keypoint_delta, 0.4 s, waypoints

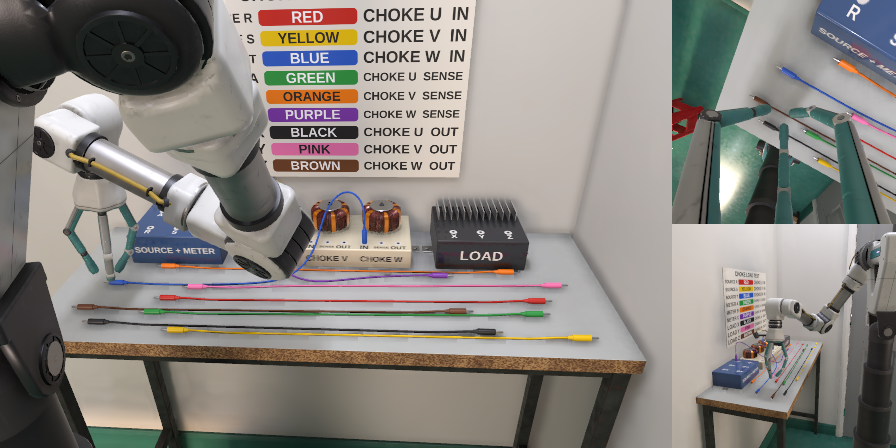R -438 538 789, -14 99 1, 98 14 -10, 27, tips 0 -29 199, 14 8 199, -13 8 199. Base. Camera 616, -2 50 87, 100 3 0

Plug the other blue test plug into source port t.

R469552561522506498514498500t500500500i500500500m500500500 B500500500
